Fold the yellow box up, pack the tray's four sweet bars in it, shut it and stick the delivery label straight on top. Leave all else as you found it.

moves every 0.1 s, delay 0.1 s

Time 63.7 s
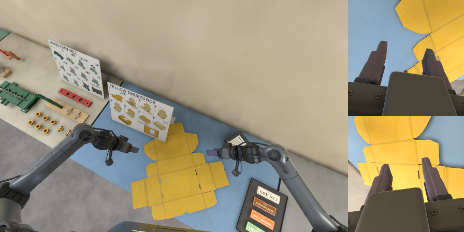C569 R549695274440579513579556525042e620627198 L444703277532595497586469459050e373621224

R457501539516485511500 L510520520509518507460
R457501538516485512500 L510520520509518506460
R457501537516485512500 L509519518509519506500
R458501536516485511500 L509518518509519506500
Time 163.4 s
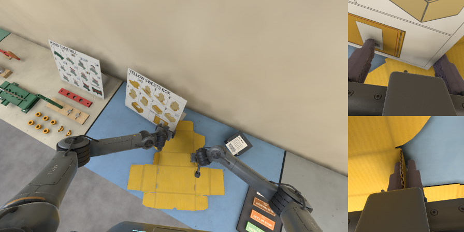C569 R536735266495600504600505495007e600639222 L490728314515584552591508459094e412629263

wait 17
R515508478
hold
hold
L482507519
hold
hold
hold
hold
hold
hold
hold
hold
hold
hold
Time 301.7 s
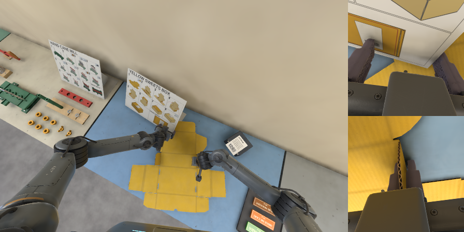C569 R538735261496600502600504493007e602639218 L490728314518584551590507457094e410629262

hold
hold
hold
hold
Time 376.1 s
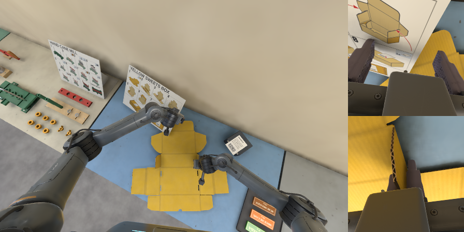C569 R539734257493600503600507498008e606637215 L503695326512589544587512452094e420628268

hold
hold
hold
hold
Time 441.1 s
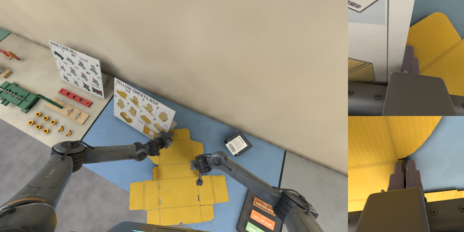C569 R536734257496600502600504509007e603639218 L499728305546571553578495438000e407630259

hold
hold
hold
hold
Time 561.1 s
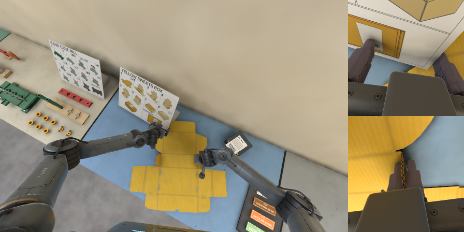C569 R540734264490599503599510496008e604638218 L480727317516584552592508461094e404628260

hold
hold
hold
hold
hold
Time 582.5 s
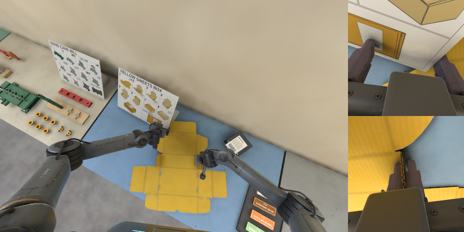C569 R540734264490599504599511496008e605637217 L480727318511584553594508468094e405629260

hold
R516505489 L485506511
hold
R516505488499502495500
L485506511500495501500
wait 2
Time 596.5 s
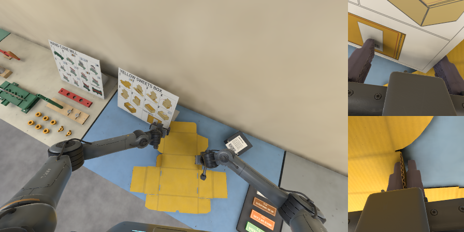C569 R541734263489599504599511495008e606637216 L480727318509584554595509470094e406630260

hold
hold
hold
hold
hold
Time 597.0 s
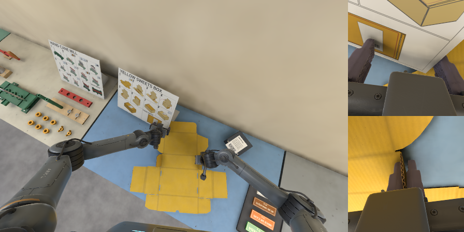C569 R541734263489599504599511495008e606637216 L480727318509584554595509470094e406630260

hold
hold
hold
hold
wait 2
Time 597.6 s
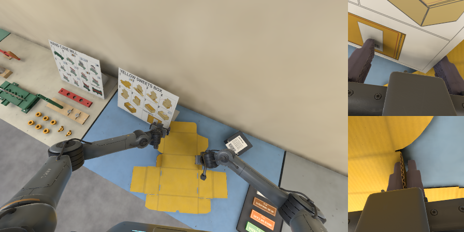C569 R541734263489599504599511495008e606637216 L480727318509584554595509470094e406630260

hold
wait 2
R515505489
hold
hold
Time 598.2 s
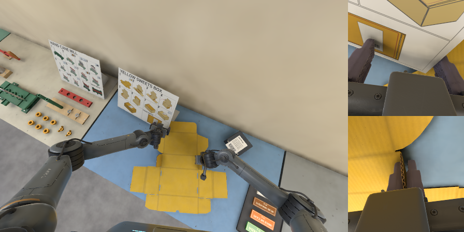C569 R541734263489599504599511495008e606637216 L480727318509584554595509470094e406630260

hold
hold
hold
hold
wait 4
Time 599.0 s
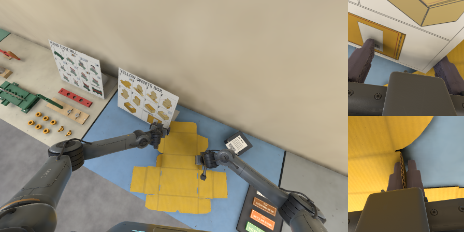C569 R541734263489599504599511495008e606637216 L480727318509584554595509470094e406630260

hold
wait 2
R515505489
hold
hold
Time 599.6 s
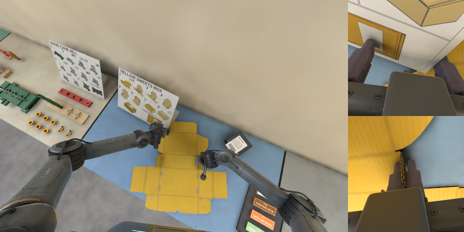C569 R541734263489599504599511495008e606637216 L480727318509584554595509470094e407630260

hold
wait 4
R516505489
hold
hold
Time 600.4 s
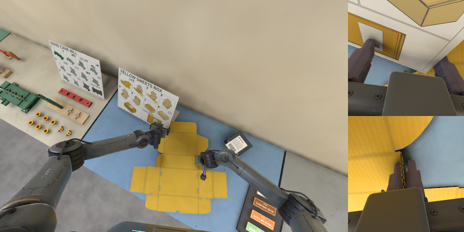C569 R541734263489599504599511495008e606637216 L480727318509584554595509470094e406630260

hold
hold
hold
hold
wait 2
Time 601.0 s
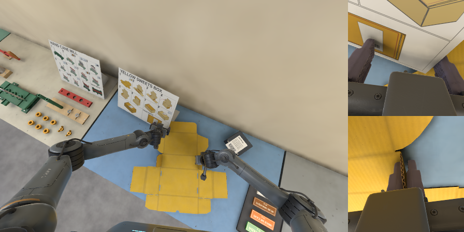C569 R541734263489599504599511495008e606637216 L480727318509584554595509470094e407630260

hold
hold
hold
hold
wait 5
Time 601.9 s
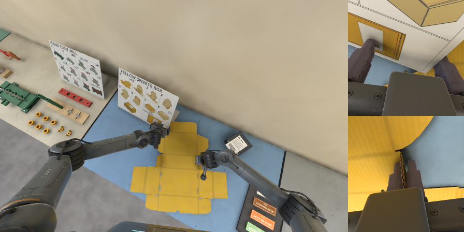C569 R541734263489599504599511495008e606637216 L480727318509584554595509470094e407630260

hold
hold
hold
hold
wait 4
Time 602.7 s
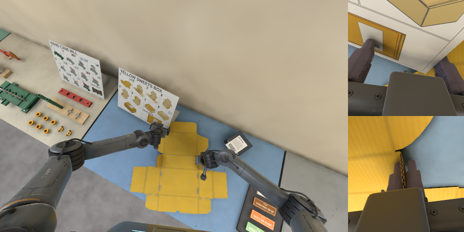C569 R541734263489599504599511495008e606637216 L480727318509584554595509470094e407630260

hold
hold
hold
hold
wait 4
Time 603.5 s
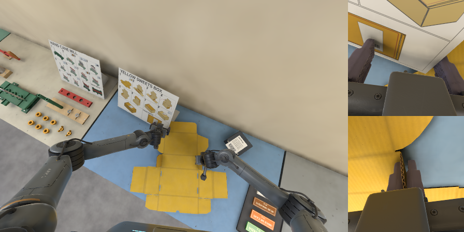C569 R541734263489599504599511495008e606637216 L480727318509584554595509470094e407630260

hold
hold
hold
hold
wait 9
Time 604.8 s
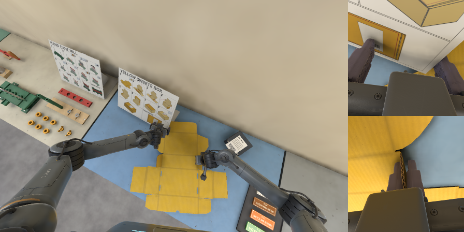C569 R541734263489599504599511495008e606637216 L480727318509584554595509470094e407630260

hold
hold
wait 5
R515505489
hold
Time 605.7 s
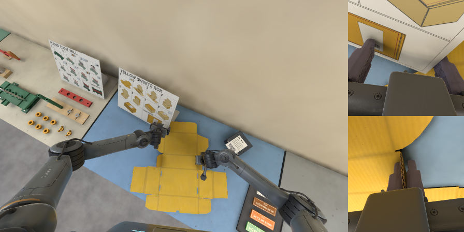C569 R541734263489599504599511495008e606637216 L480727318509584554595509470094e407630260

hold
hold
hold
hold
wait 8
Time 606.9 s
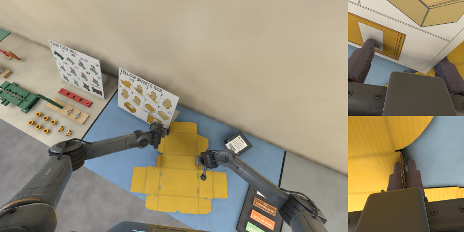C569 R541734263489599504599511495008e606637216 L480727318509584554595509470094e407630260

hold
hold
hold
hold
hold
L485505510
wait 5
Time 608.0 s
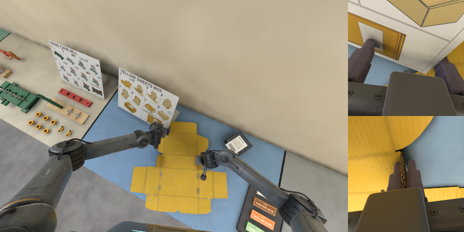C569 R541734263489599504599511495008e606637216 L480727318508584554595509471094e407630260

hold
hold
R515505489
hold
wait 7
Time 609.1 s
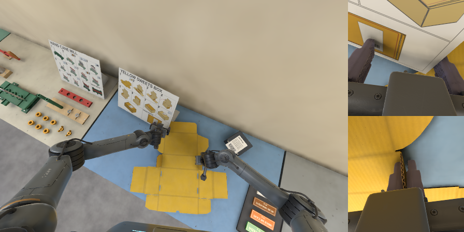C569 R541734263489599504599511495008e606637216 L480727318508584554595509471094e407630260

hold
hold
hold
R516505489
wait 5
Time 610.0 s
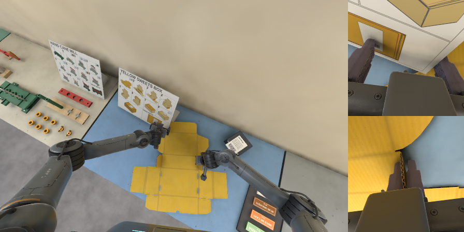C569 R541734262489599504599511495008e606637216 L480727318509584554595509471094e407630260

hold
hold
hold
hold
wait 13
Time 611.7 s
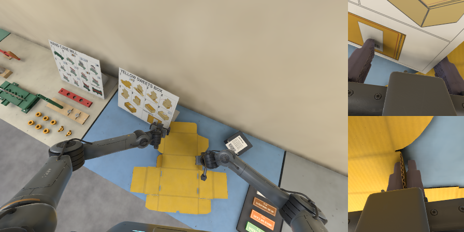C569 R542734262489599504599511495008e606637216 L480727318508584554595509471094e407630260

hold
hold
hold
hold
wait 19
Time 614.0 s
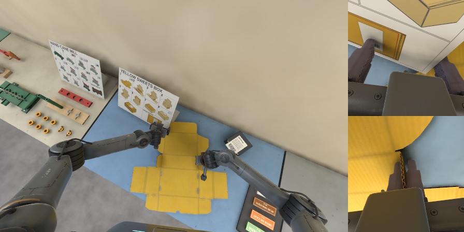C569 R542734262489599504599511495008e606637216 L480727318509584554595509471094e407630260

hold
hold
hold
hold
hold
hold
R516505489
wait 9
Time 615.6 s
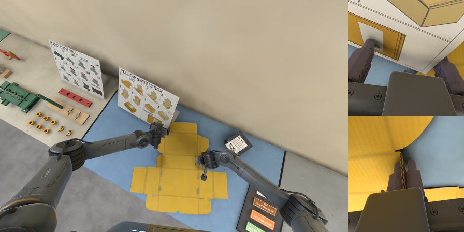C569 R542734262489599504599511495008e607637216 L480727318509584554595509471094e407630260

hold
hold
hold
hold
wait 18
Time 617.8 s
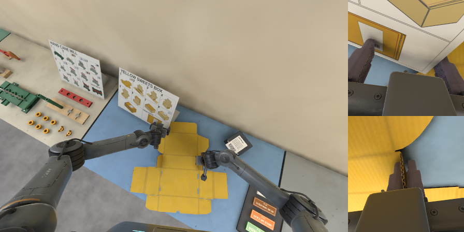C569 R542734262489599504599511495008e607637216 L480727318509584554595509471094e407630260

hold
hold
hold
hold
hold
R515505489
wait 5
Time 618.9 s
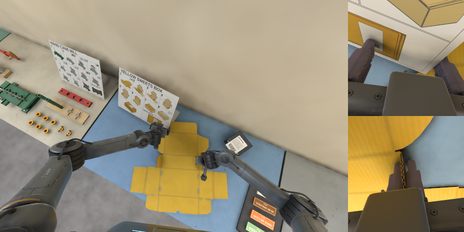C569 R542734262489599504599511495008e607637216 L480727318509584554595509471094e407630260

hold
hold
hold
hold
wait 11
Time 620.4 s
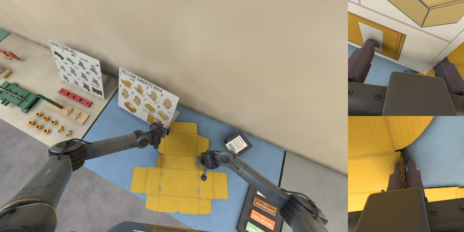C569 R542734262489599504599511495008e607637216 L480727318509584554595509471094e407630260

hold
hold
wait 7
R516505489
hold
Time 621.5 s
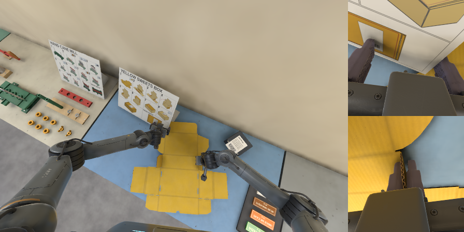C569 R542734262489599504599511495008e607637216 L480727318509584554595509471094e407630260

hold
R516505489499502494500
hold
hold
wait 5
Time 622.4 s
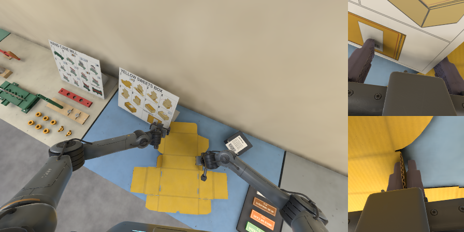C569 R542734262489599504599511495008e607637215 L480727318508584554595509471094e407630260

hold
hold
hold
hold
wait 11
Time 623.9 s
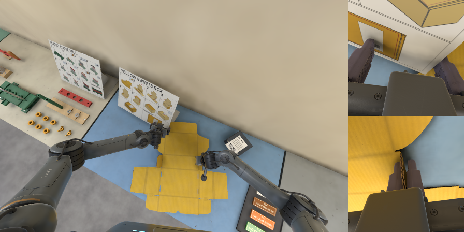C569 R542734262489599504599511495008e607637215 L480727318509584554595509471094e407630260

hold
hold
hold
hold
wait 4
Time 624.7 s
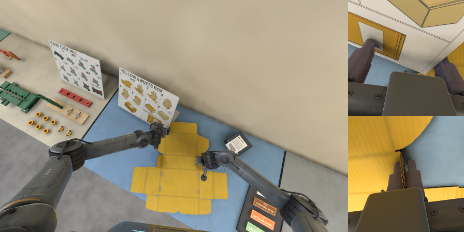C569 R542734262489599504599511495008e607637215 L480727318508584554595509471094e407630260

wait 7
L485505511
hold
hold
hold
hold
hold
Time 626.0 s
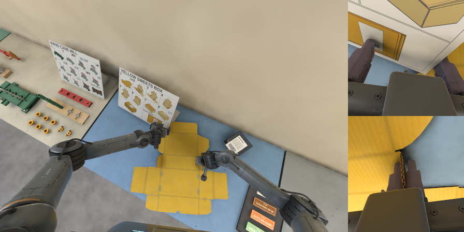C569 R542734262490599504599511495008e607637215 L481727318508584554595509471094e407630260

hold
hold
hold
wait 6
R516505489
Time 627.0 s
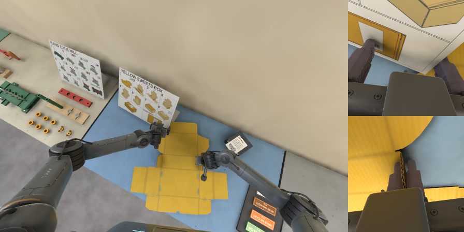C569 R542734262490599504599511495008e607637215 L481727318508584554595509471094e407630260

hold
hold
hold
hold
hold
